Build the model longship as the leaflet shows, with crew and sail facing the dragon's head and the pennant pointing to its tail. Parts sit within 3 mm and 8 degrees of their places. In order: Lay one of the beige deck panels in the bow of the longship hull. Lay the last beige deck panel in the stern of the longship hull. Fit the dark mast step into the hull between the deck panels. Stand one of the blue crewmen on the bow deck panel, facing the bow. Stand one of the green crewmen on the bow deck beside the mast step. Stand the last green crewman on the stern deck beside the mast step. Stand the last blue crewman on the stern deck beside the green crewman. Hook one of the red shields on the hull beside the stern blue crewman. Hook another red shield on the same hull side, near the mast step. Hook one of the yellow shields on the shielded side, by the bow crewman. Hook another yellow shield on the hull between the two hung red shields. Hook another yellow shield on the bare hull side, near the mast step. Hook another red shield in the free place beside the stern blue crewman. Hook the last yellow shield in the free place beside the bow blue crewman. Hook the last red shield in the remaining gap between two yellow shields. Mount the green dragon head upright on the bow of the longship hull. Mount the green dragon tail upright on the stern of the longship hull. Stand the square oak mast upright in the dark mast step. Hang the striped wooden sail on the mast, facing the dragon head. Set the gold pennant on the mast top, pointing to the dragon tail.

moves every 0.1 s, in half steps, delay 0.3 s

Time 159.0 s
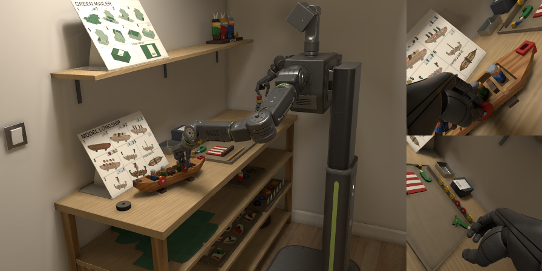C518 R581617804500600500403500526018t512524605i520554605m505555605r492534555l482533550e679576803 L472656647500600500568500427002t513468604i520453605m506454605r491464547l482465542e547600587

L493508500517506492500
L497510498516504491500
L498514496513500487500
L498514496512500489500
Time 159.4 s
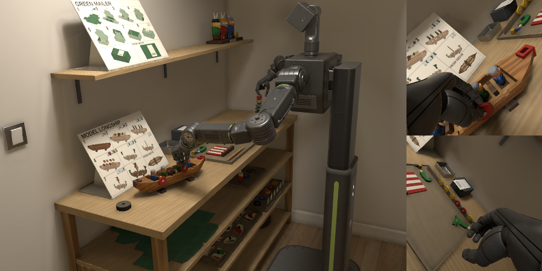C518 R581617804500600500403500526018t512524605i520554605m505555605r492534555l482533550e679576803 L471657648504599510565505424002t513468604i520453605m506454605r491464547l482465542e547603589

L499514497508500491500
L501510498
hold
L501502498
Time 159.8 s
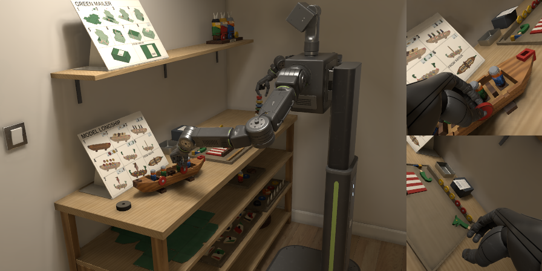C518 R581617804500600500403500526018t512524605i520554605m505555605r492534555l482533550e679576803 L471660648510598518564507424002t513468604i520453605m506455605r491464547l482465542e546607592

L499502497
L499502497499500502500
L503502499492500509500
L506502502483500518500
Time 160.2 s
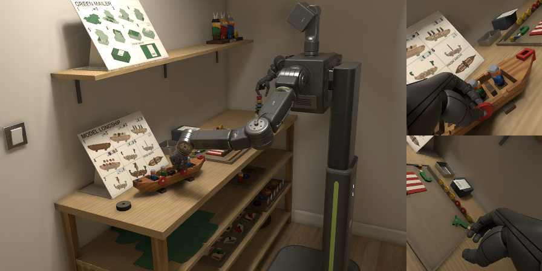C518 R581617804500600500403500526018t512524605i520554605m505555605r492534555l482533550e679576803 L471661648512597519564507424002t513468604i520453605m506454605r491464547l482465542e546608592

L509504504477500523500
L510504507478500526500
L508502506485500519500
L505500503
